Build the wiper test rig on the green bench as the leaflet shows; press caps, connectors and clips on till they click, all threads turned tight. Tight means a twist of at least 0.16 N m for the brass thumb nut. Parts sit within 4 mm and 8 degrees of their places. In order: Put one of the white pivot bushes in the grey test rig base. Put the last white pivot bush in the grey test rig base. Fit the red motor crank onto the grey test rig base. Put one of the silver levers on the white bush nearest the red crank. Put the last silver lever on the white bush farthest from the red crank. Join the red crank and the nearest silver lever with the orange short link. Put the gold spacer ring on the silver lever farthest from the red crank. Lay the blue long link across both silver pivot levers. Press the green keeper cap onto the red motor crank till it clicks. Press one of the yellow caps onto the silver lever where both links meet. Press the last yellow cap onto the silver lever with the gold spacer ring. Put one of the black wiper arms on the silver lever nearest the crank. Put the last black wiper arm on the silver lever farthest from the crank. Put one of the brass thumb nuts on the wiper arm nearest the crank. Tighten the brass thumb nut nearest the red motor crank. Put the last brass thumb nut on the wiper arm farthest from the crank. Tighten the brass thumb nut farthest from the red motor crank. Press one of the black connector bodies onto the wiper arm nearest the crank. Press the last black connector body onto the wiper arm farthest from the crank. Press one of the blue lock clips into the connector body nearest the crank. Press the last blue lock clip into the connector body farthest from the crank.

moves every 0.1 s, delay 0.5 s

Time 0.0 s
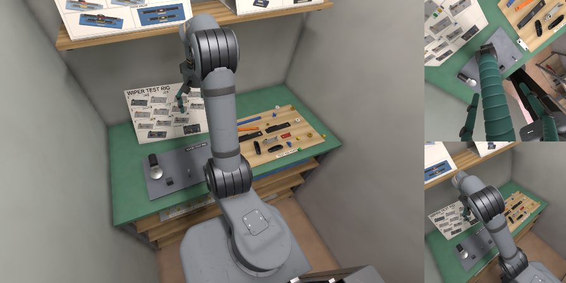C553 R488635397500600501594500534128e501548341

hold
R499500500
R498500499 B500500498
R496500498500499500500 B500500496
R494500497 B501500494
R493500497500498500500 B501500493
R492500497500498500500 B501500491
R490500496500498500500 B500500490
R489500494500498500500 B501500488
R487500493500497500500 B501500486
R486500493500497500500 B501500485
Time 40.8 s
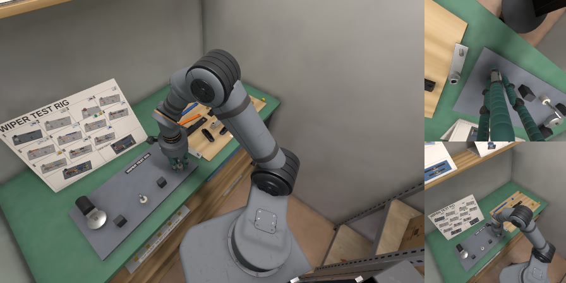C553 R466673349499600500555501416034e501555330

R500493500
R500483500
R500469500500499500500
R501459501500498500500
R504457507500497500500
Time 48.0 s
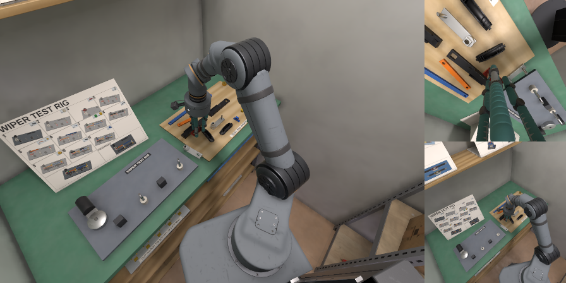C553 R480660384494600506576509436035e515554340

R462498458
R463498459
R463499458
R463499459
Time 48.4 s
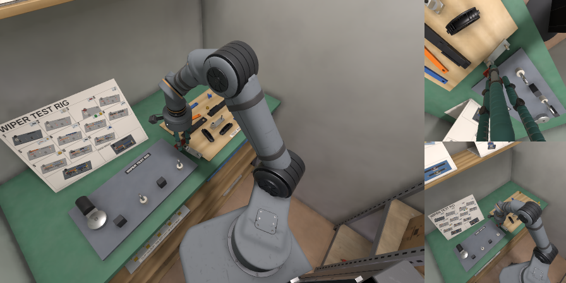C553 R464659365494600506576508436035e506553331

R462498459
R463498458
R463498458
R463498459
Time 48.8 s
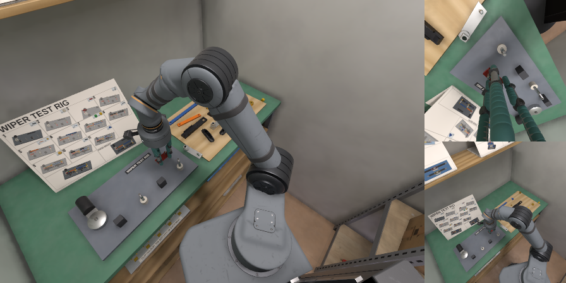C553 R449659349494600505576508436035e498552326

R463499459
R464499460e471512480
R465498459e473513479
R466499460
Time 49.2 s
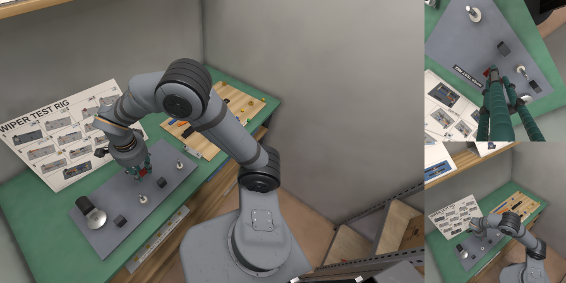C553 R433658331494600505576508436035e487554317

R471506468
R479514477
R489516488
R496513496
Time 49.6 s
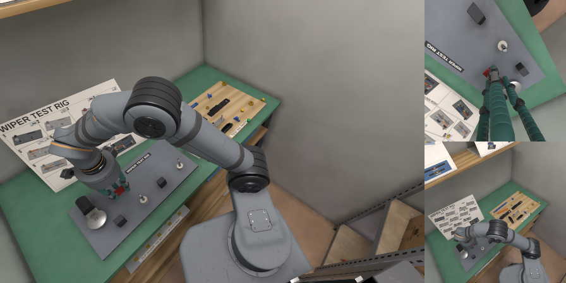C553 R415657310494600505576507436035e471559306

R500507500
R501502501500500500500
hold
hold
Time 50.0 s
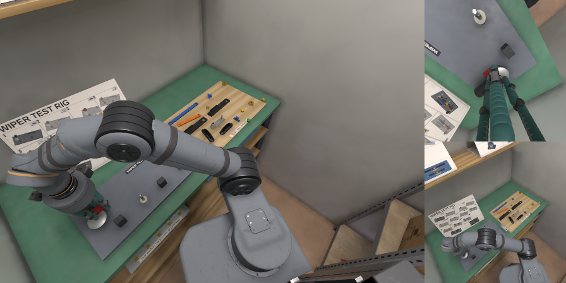C553 R404660298495600505576507436035e463564301

hold
R500500500
hold
hold
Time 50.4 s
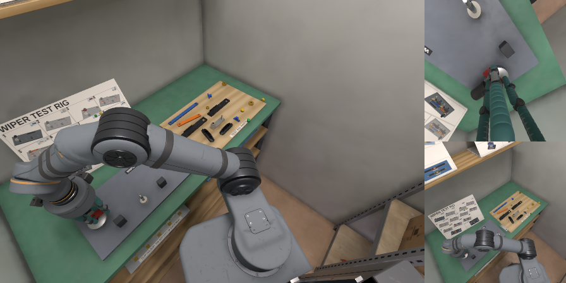C553 R403664297494600505576508436035e461566300

R498501500500500496500
R497502499500500493500
R495504498501500490500
R496505499501500490500
R498505499501500493500
R499505500
R501503501
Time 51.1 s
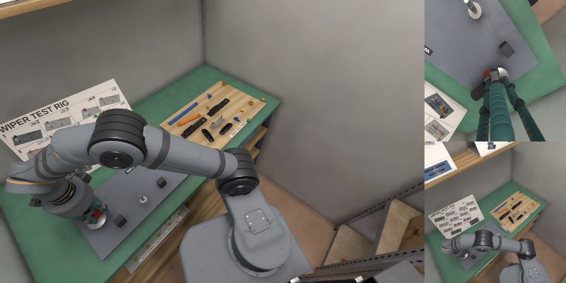C553 R402664297499600504577503436035e457567299

R502502503499500501500
R503503503496501503500
R503504503493501506500
R503504500
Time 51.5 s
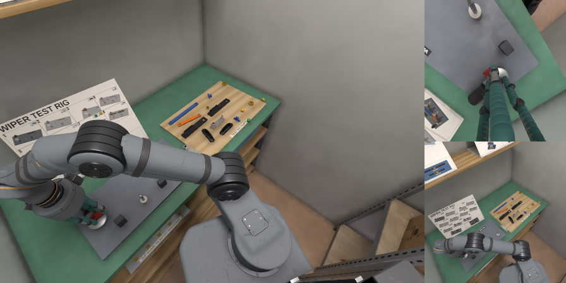C553 R402666297510599506577496436035e450571298

R503503498499500502500
R502504497503500503500
R503505497506500506500
R502507498
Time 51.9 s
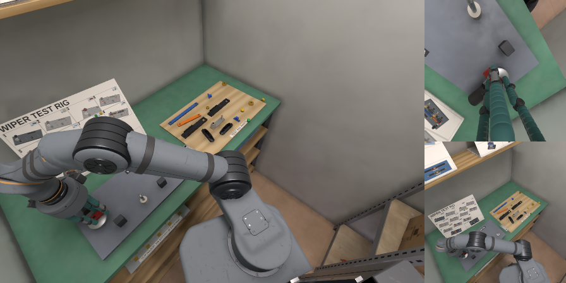C553 R402666298504600500576497436035e453570301

R500508499
R499506500500500499500
hold
hold
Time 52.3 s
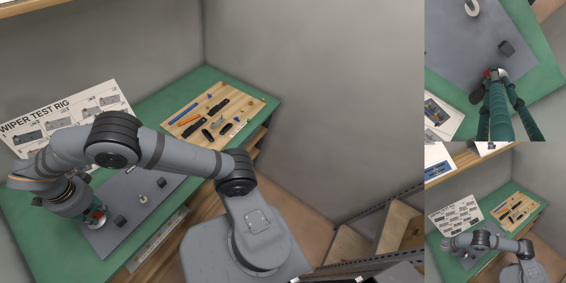C553 R402666297498600502576502435035e456569301

hold
hold
hold
R500501500500499500510
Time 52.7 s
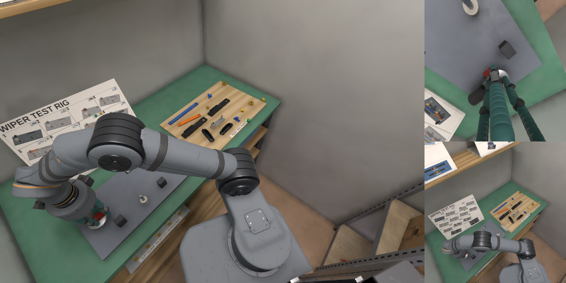C553 R402668297495600504576506435035e458569299

hold
R500501500
hold
hold
hold
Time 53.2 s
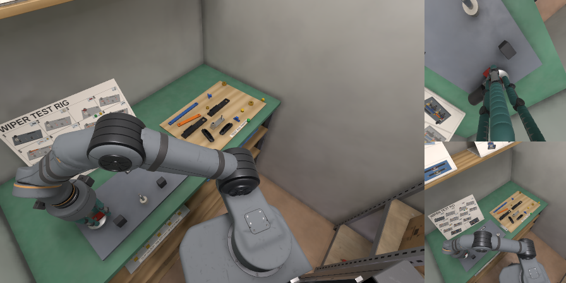C553 R402668297495600504576506435035e458569300

R500493500
R502486502
R509480510
R517480519500501499512
R527486529
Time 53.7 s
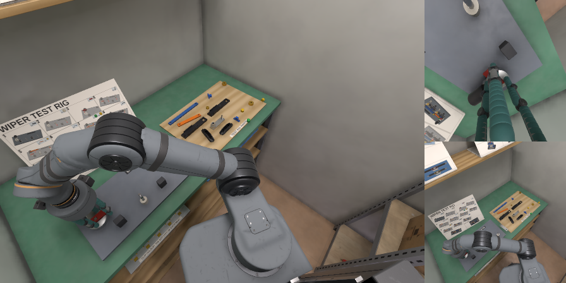C553 R402668297495600504577506436045e458569300

R533495536
R536499540499500499500
R536500540
R536500540
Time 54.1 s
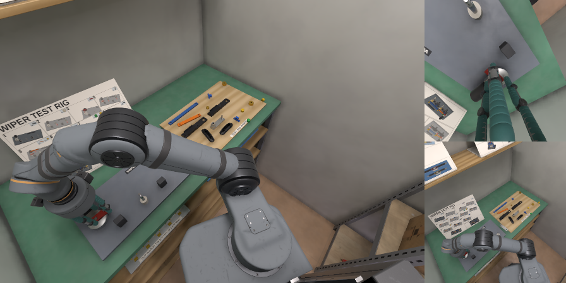C553 R404663299495600504577506436045e461565301

R535499540
R535499540
R535499540499500499500
R536499541
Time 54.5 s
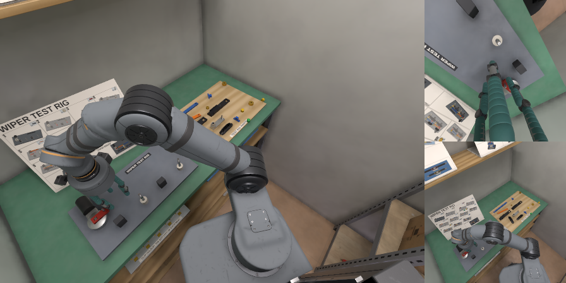C553 R417660313496600504576505435057e472559309

R536500540
R536500539
R536500540
R537500540500500499500e525502517
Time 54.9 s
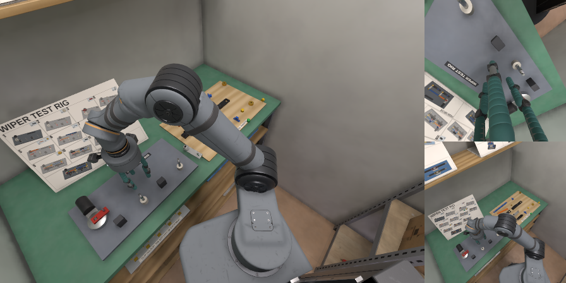C553 R433659331496600503576505436057e485555318

R537499540
R536499540
R535499540500500499500
R536500540499501499500
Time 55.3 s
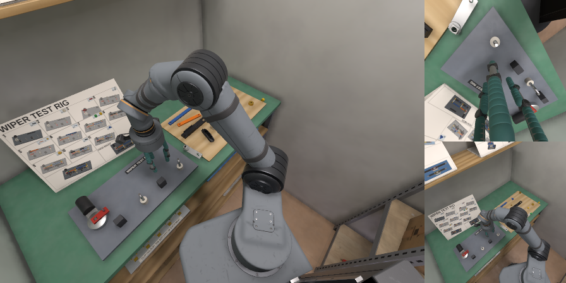C553 R451659351497600502576504436057e499553328

R537500540
R537500541
R536500540500500499500
R536500540
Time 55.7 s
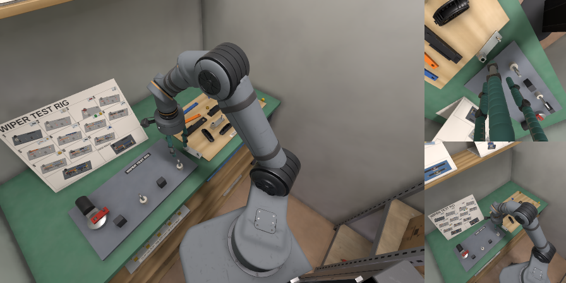C553 R467659369497600502577504436057e509554337

R536500540
R536499539
R535500538500500499500
R529503533
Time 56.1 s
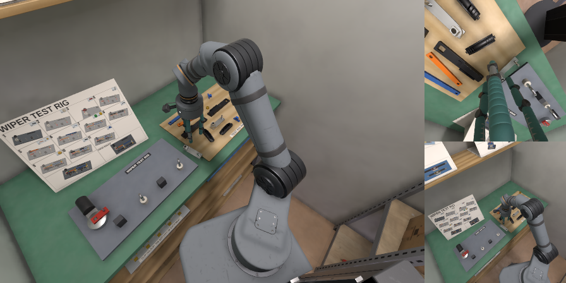C553 R481659384497600501576503435057e515555343

R522507525
R512510514
R504510505
R500507501
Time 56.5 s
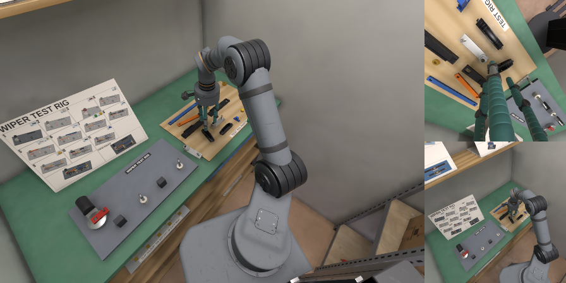C553 R498658401498600500576502435057e522560353

hold
R500500500
hold
hold
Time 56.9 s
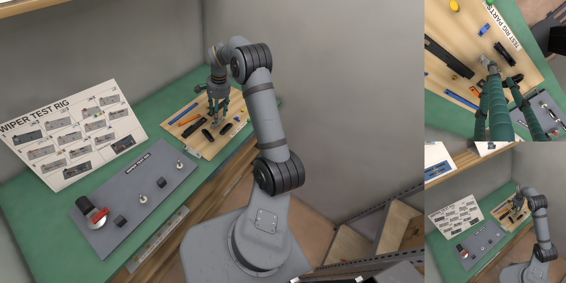C553 R508662412499600500576501435057e525566361

hold
hold
R501508500
R501516499500501499500
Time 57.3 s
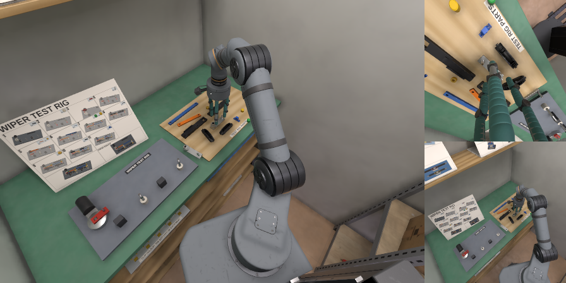C553 R508663412499600500576501435057e525566361

R500521499
R500522500e501513504
R500519500e502511502
R501514500
R500507500
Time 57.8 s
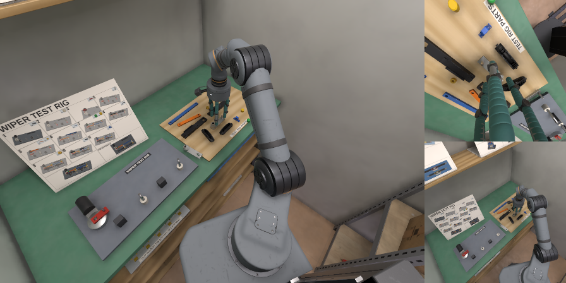C553 R508665412499600500576501435057e525566361

hold
R500500500
R500500500501500500460
R500500500501500500460
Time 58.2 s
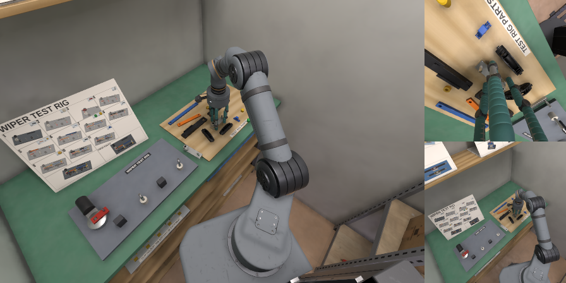C553 R508674412500600500576500435057e525571363

R500500500500500500460
R500500500500500500460
R500500500500500500460
R500500500500500500460
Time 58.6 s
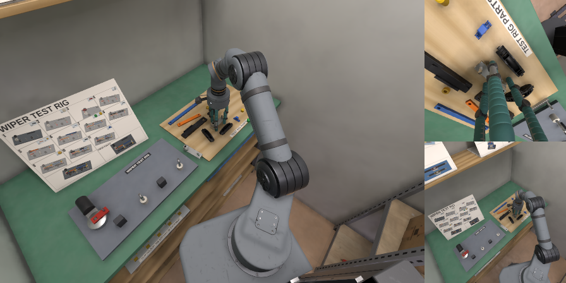C553 R508675412500600501576500435057e525572363

hold
hold
hold
hold
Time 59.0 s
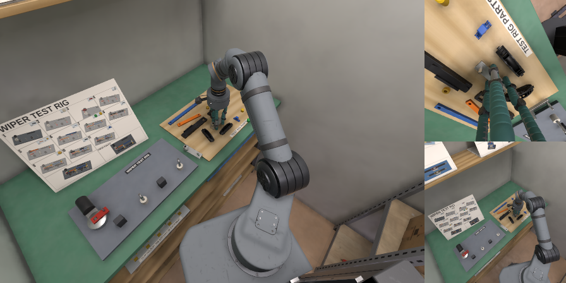C553 R508675412500600501576501435039e525572363

R500492500
R498483498500498500500
R492473490500493500500
R485468480500487500500
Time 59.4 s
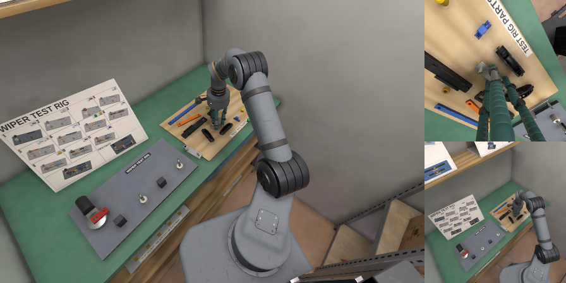C553 R508675412500600501576501435038e525572363

R476473469499482500500
R469483461499480499500
R465489458499480499500
R464490456499479500500
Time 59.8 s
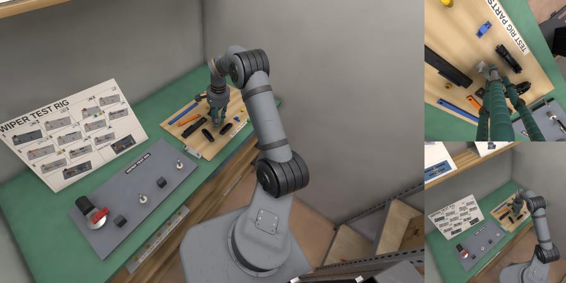C553 R507668410500600501579501438038e525567360

R465490457499479500500
R465490456498480500500
R464490456498480500500
R464491457499480500500
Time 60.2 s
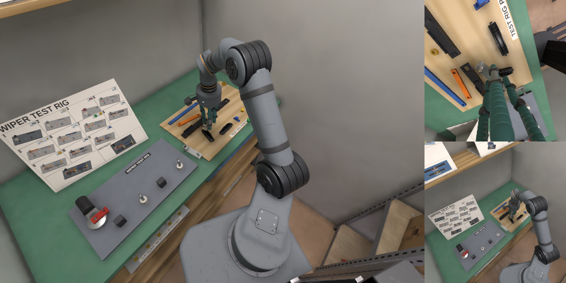C553 R494659395500600502593501463038e520558349

R465490456499480500500
R466490456499480500500
R466490457499480500500
R465491457499480500500
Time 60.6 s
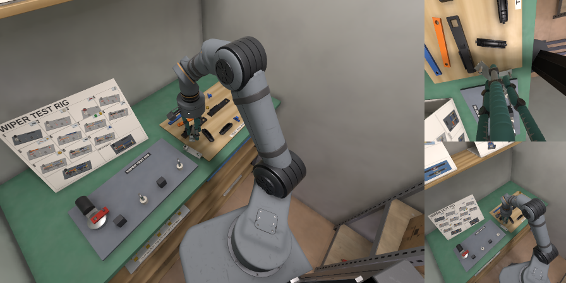C553 R478655376500600501600500494038e514552338

R465490457499480500500
R465490457499480500500e483501483
R465490457499480500500
R466491457500480500500
